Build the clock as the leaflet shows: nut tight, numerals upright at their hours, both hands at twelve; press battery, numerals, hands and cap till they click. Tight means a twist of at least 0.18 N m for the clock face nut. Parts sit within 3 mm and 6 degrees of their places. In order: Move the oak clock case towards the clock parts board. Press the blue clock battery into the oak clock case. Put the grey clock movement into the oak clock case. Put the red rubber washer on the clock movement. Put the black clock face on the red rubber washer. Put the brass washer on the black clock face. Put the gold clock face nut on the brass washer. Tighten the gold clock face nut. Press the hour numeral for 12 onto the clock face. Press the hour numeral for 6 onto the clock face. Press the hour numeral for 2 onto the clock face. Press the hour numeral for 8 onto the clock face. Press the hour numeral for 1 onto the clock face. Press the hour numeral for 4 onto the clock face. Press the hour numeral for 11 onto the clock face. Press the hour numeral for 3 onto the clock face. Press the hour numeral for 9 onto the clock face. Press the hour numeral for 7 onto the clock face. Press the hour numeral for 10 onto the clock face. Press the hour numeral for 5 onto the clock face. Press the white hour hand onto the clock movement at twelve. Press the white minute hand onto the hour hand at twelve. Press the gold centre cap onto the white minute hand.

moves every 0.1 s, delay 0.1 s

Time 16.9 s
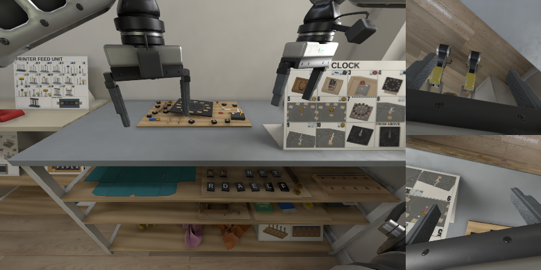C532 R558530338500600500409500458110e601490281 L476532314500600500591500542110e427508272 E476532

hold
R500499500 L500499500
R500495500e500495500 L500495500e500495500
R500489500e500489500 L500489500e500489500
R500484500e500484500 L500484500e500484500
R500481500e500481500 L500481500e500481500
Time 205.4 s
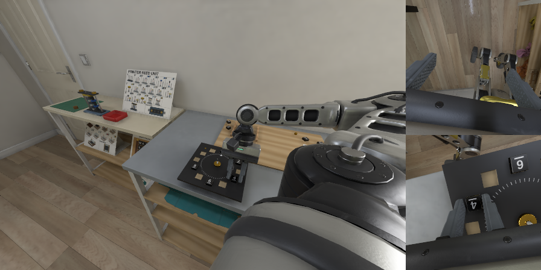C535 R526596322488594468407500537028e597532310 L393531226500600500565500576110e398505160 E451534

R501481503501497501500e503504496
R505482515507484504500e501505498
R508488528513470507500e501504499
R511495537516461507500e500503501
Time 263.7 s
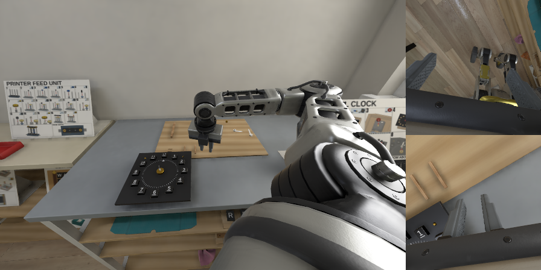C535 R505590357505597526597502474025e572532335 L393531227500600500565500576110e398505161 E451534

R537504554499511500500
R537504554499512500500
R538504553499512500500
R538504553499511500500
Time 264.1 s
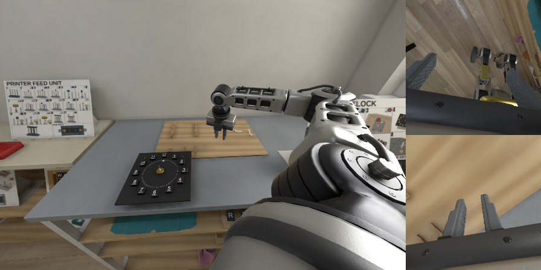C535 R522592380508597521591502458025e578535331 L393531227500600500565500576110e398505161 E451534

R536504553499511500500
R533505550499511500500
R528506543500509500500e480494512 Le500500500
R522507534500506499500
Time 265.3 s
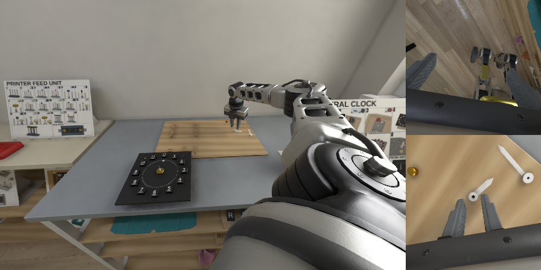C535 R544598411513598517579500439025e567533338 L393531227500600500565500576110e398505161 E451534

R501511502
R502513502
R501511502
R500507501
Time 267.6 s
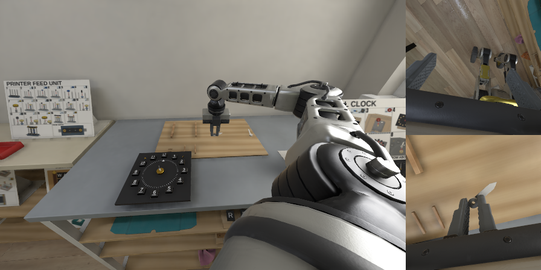C535 R513591381501599514600499501015e572533335 L393531227500600500565500576110e398505161 E451534

R449492451499470502500e480493510
R450492451500470502500e475489511
R450491452501469502500
R451491452502470502500
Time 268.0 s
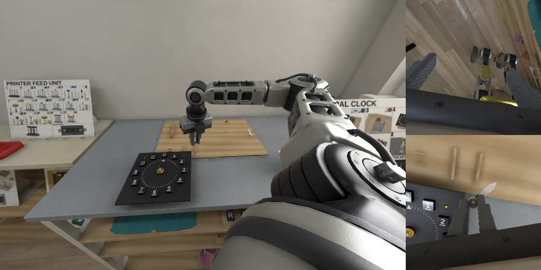C535 R488586357492599512586501551015e564529339 L393531227500600500565500576110e398505161 E451534

R452493453502471502500
R458496460502475502500e464490508
R466499467501480502500e469491505
R477504477501486502500e477494502
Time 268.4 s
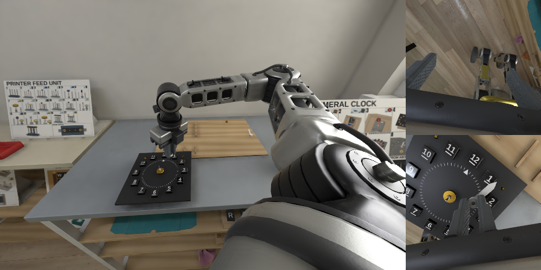C535 R468583337485598511557500582015e547524343 L393531227500600500565500576110e398505161 E451534

R486508487501492501500e487500502
R494505495500496501500e495503501
R498502499e498501500
R500500500
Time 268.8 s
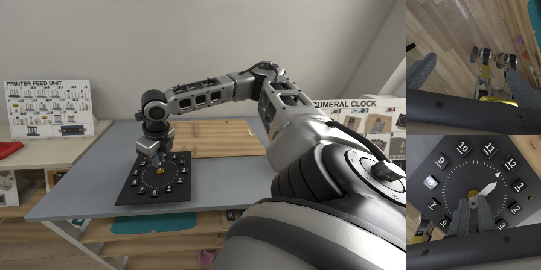C535 R461585330482598509544500590015e540523344 L393531227500600500565500576110e398505161 E451534

hold
hold
hold
R500505501
R500510501
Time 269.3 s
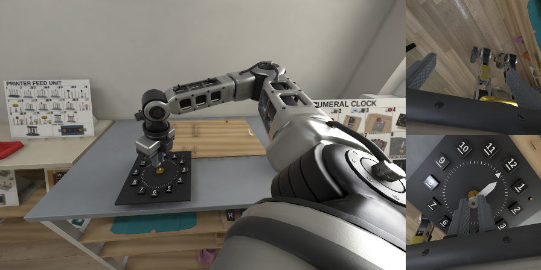C535 R461585330481598509544500590015e540523344 L393531227500600500565500576110e398505161 E451534

R500511501
R500511500
R500509500
R500506500
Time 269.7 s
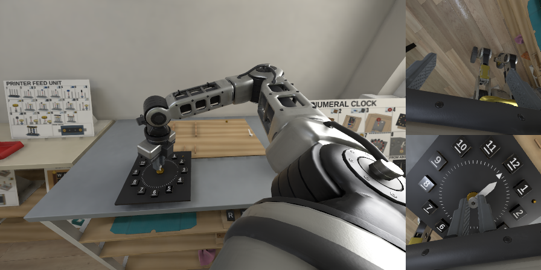C535 R461590331481598509544500590015e540524344 L393531227500600500565500576110e398505161 E451534

hold
hold
hold
R500504500
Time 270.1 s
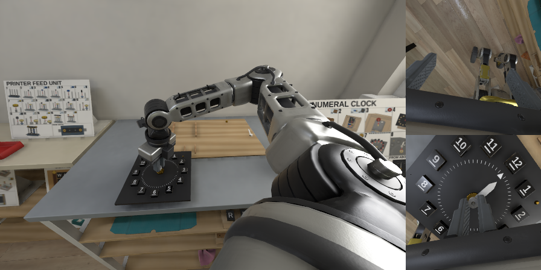C535 R461591331481598509544500590015e540525344 L393531227500600500565500576110e398505161 E451534

R500506500
R500506501
R499505500
R499504501
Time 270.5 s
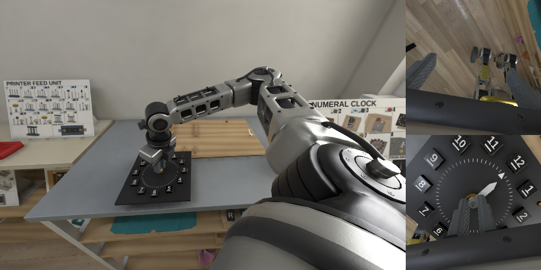C535 R461593331481598509544500590015e540526344 L393531227500600500565500576110e398505161 E451534

hold
R499504501500501500500
hold
hold
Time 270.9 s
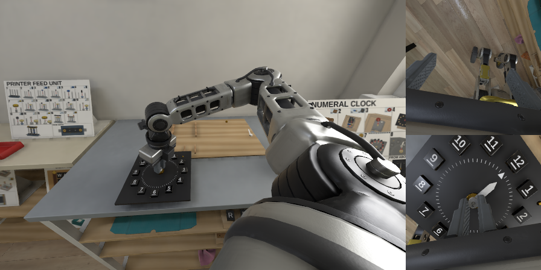C535 R461593330481598509544500590015e540526344 L393531227500600500565500576110e398505161 E451534

R499502501
R499500501
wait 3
R499500501500500500515
R499500501500500500508
hold
hold
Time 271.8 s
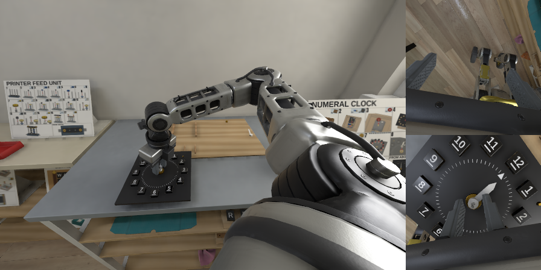C535 R461593331481598509544500590022e540526344 L393530227500600500565500576110e398505161 E451534

hold
hold
R500490500
R502480501500502500500
R511476507498509500500
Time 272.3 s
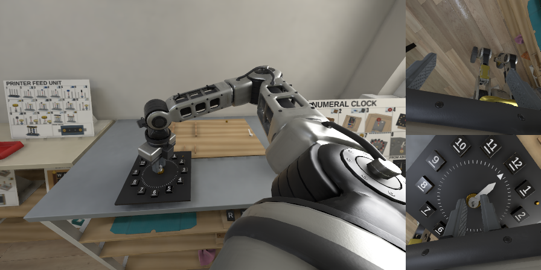C535 R461591331481598509544500590023e540525344 L393531227500600500565500576110e398505161 E451534

R522478515496518499504
R537487526493531498500e536501494
R550498535492542498500e545507490
R556505538492547497500e547512487
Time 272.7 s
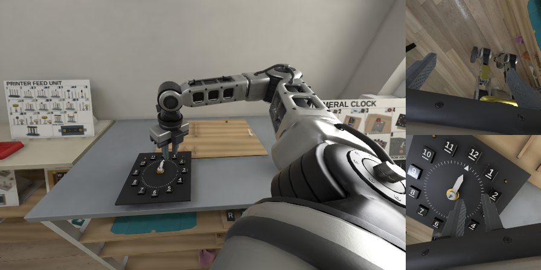C535 R473583339486599507574506567027e550524343 L393531227500600500565500576110e398505161 E451534

R557508538492548496500e542513485
R556508539493549496500
R556508539495549495500
R557508539496548494500
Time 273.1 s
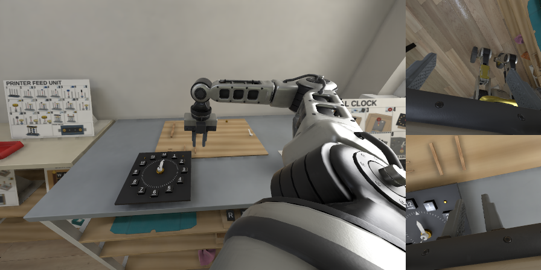C535 R495585354493600503599506508027e569530336 L393530227500600500565500576110e398505161 E451534

R557508539497548494500
R557508539499549494500
R557508540500549493500
R556508540501548492500
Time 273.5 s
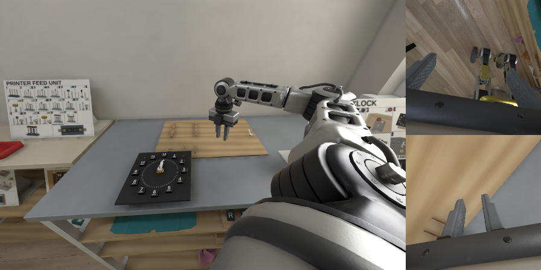C535 R520589371503600499579497439027e578534331 L393530227500600500565500576110e398505161 E451534

R556508540502548492500
R555507539503547492500
R554507537504545491500
R546509532504538492500
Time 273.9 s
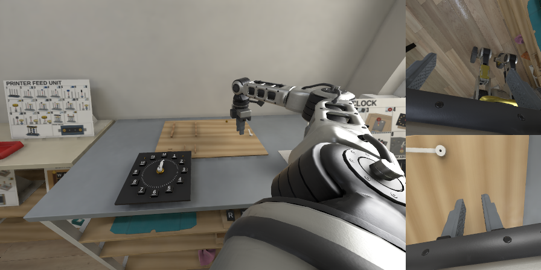C535 R548592390513599494508493401027e578535331 L393530227500600500565500576110e398505161 E451534

R536510526504530493500e483496510
R524511517504520495500e486497508
R515511510503511497500e490499505
R507507506502505498500
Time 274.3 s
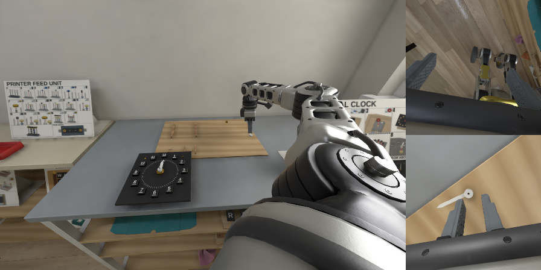C535 R562598399518598492468499405027e572534335 L393531227500600500565500576110e398505161 E451534

R501502503501501499500
hold
hold
R501506499
R502511499
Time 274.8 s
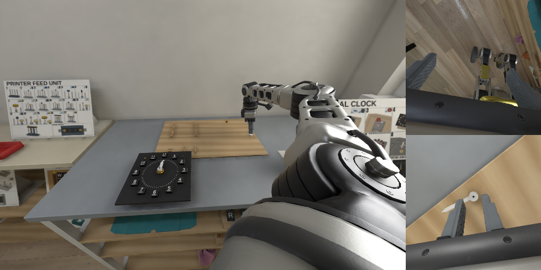C535 R563598401519598493465500406027e571534336 L393531227500600500565500576110e398505161 E451534

R503513499
R502511500
R501506499
R500502500
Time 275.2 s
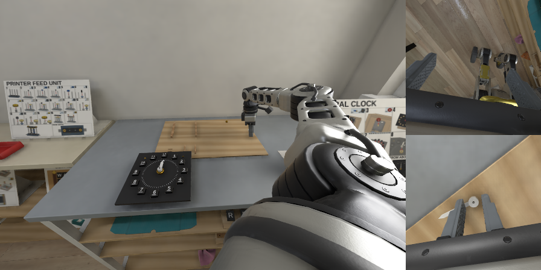C535 R564603400520598493465500406027e570535336 L393531227500600500565500576110e398505161 E451534

hold
hold
R500500500500500500474
hold
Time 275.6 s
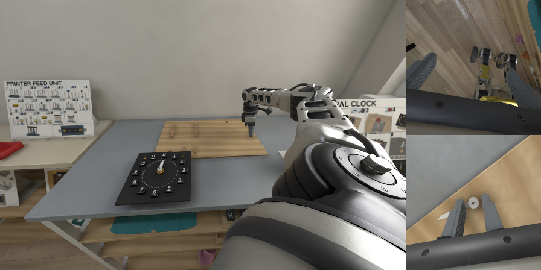C535 R564604400520598493465500406027e570535336 L393531227500600500565500576110e398505161 E451534

hold
hold
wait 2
R500490500
R500480500
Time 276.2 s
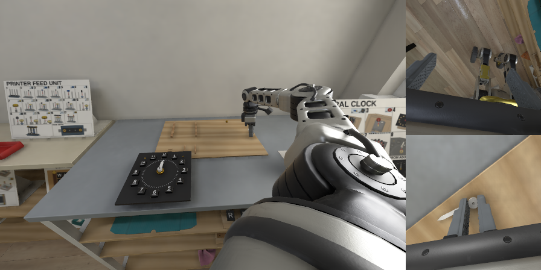C535 R564604400520598493465500406015e570535336 L393531227500600500565500576110e398505161 E451534

R500472500
R500467500
R500465500
R497466498
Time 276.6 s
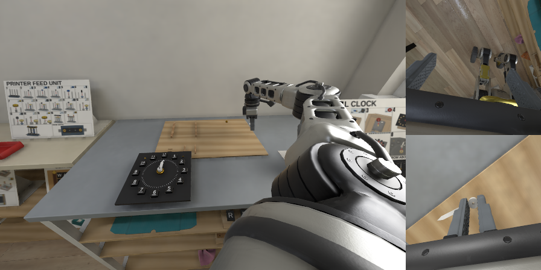C535 R564594400519598493465500406015e572533335 L393531227500600500565500576110e398505161 E451534

R483472488
R467480478500499500500
R455489470500498500500
R448497465499497500500
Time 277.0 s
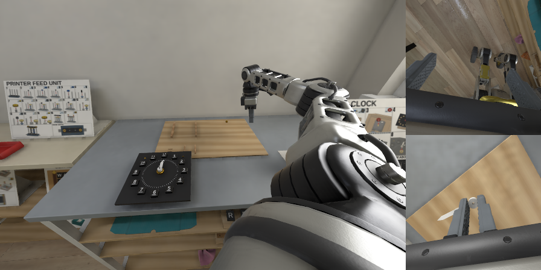C535 R557580395520598494466501406015e575532333 L393531227500600500565500576110e398505161 E451534

R444502462
R444503462499498500500
R444502462499498501500e487493507
R443503462499498501500e481489510
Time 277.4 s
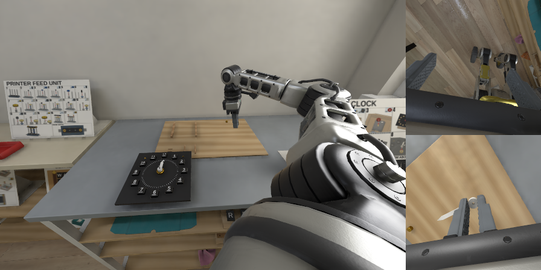C535 R534579380521598495470501405015e575532333 L393531227500600500565500576110e398505161 E451534

R443503462499498501500e477488512
R443503461499498501500
R443503461499498500500
R443503462499498500500
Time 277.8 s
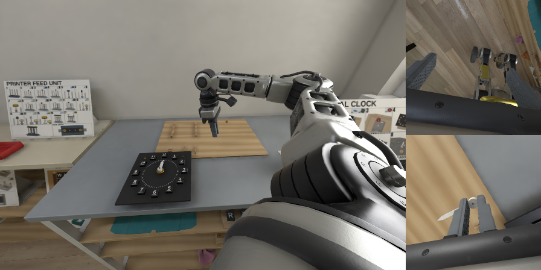C535 R509580363520598495473501404015e565528338 L393531227500600500565500576110e398505161 E451534

R443503462499498501500e454488512
R444503461499498501500e452488509
R445503461499498501500e448490506
R446504463499498501500e447492502
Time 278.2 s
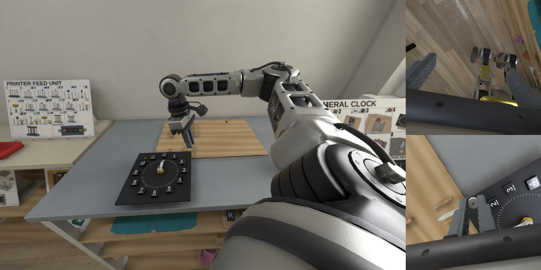C535 R485581347521598496476501403015e545523343 L393531227500600500565500576110e398505161 E451534

R454505469499498501500e453495499
R464507475
R475510483
R485512490500499500500
